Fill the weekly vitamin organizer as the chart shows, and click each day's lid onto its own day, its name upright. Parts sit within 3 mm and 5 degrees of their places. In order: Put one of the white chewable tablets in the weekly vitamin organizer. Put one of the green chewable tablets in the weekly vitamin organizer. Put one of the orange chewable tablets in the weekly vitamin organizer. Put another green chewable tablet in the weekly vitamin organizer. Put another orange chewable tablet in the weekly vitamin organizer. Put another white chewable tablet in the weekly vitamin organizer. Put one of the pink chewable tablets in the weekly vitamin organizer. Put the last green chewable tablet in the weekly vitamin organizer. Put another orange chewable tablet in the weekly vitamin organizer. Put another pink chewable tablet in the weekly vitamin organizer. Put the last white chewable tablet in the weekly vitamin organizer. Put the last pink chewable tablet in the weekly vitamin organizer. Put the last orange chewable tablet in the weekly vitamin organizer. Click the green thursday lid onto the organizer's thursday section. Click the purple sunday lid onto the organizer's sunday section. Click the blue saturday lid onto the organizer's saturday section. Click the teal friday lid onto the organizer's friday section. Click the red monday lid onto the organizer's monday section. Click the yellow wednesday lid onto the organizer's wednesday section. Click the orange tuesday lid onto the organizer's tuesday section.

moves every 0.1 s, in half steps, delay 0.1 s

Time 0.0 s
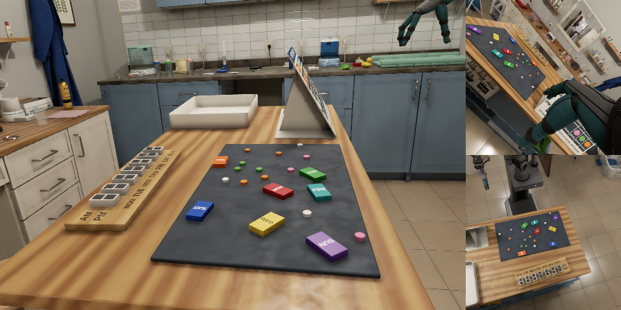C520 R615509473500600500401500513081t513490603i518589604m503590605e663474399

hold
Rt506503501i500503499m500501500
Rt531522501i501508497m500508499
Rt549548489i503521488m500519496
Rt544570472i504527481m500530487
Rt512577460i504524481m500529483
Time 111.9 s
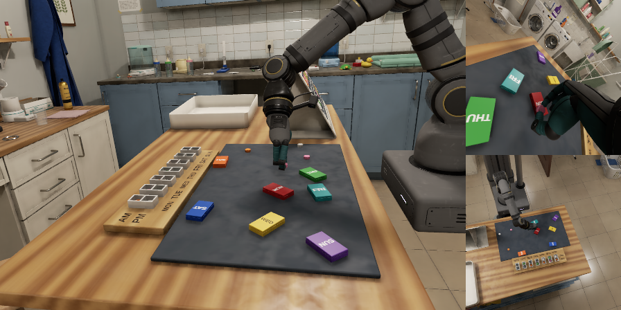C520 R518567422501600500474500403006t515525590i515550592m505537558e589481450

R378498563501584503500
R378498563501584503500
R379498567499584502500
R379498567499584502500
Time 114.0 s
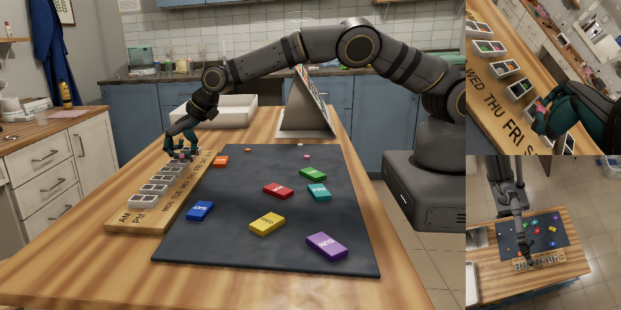C520 R460569453500600500400500503006t515525590i515550592m505537558e562506441

hold
hold
R502498501
hold
hold
hold
R501500503
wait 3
R501506498
R502512496
R502514496
R502514496
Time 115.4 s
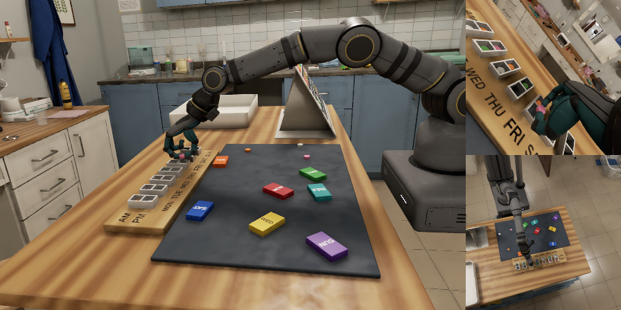C520 R460570453500600500400500503006t515525590i515550592m505537558e562506441

hold
hold
hold
hold
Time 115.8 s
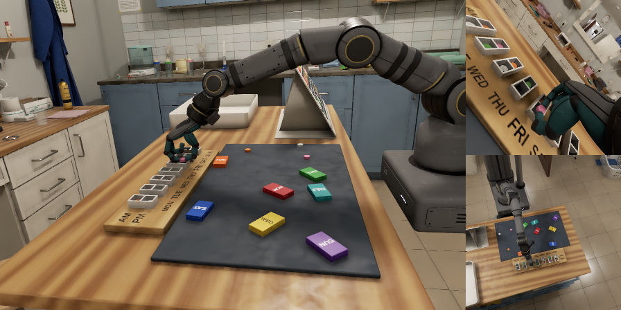C520 R461572452500600500400500503006t515525590i515550592m505537558e562506441

Rt500501500
Rt500501500i500499499
Rt500499500i500501500
Rt500499500i500502500
Rt500498500i500502500
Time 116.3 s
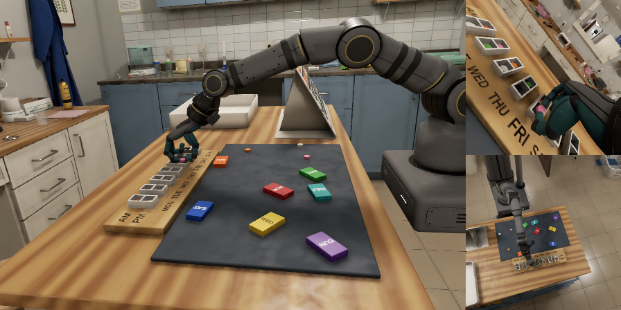C520 R461572452500600500400500503006t515525591i515550592m505537558e562506441

Rt500497500i500503500
Rt499494501i499508500m500500501
Rt500496500i499508500m500500503
Rt500499500i499508500m500500504
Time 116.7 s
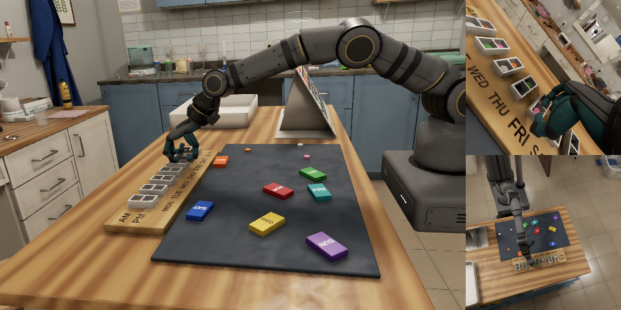C520 R461572452500600500400500503012t514521591i515554592m505537558e562506441

Ri499503499
Ri500500499m500500502
Ri500498500
hold
hold
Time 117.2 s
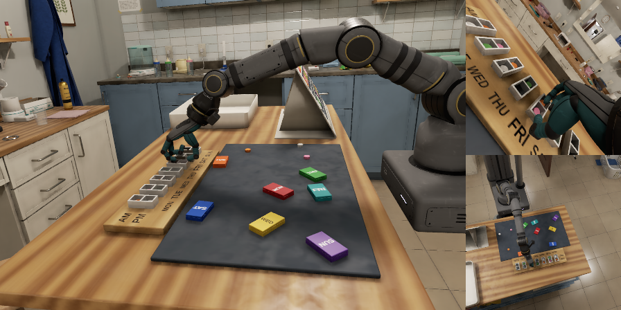C520 R461572452500600500400500503015t514520591i514559592m505537562e562506441

R508482506t499497500i499503500
R518468513500506500500
R543464526500522500500i500503500
R568472538500542500500
R591484551500560500500
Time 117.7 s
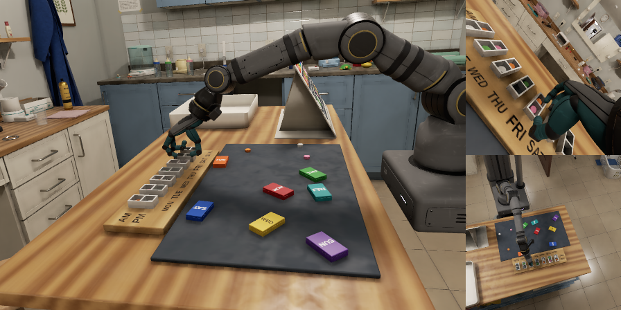C520 R463569454500600500400500506019t514518591i514562592m505537562e564503440

R603492559500570500500
R609496564500576500500
R611496565500578500500e550470424
R614498564500578500500e545482422
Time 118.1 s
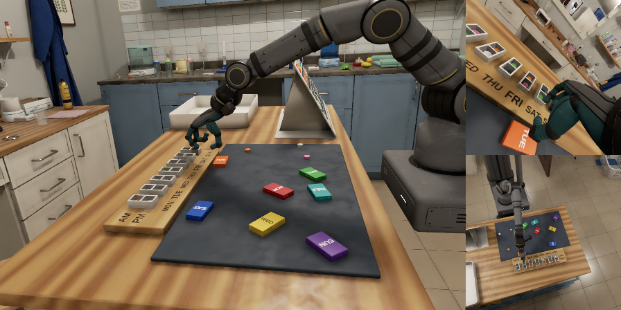C520 R477567461500600500407500538020t514517591i514562592m505537562e572493432

R614496564500578500500
R613496561500578500500
R613496561501578498500
R615498557501580498500
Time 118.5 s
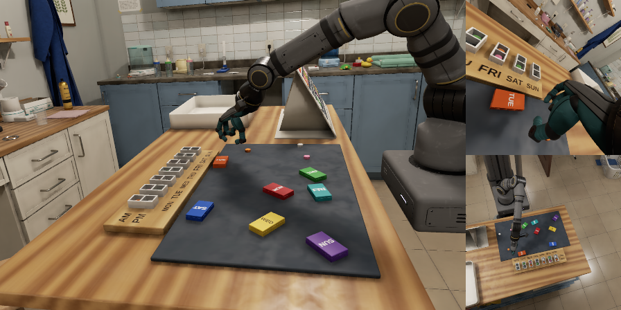C520 R494567471500600499430500571020t514517591i514562592m505537562e579490421

R615498555501580498500
R617498552503580499500
R619498548503578499500
R620498540501578498500
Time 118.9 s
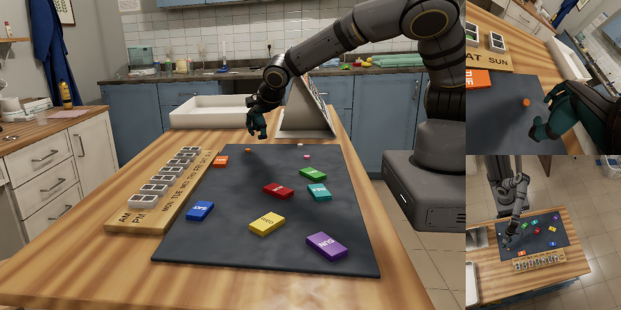C520 R512567479500600499464501593020t514517591i514562592m505537562e583492413

R622500532501578498500
R618508521501572498500
R607518512501564498500
R584530504501546498500
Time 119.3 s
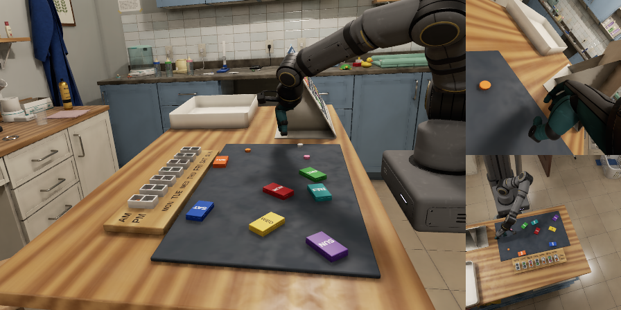C520 R530567484500600499504501600020t514517591i514562592m505537562e585495406

R557538500
R533530500
R515520500
R506508501
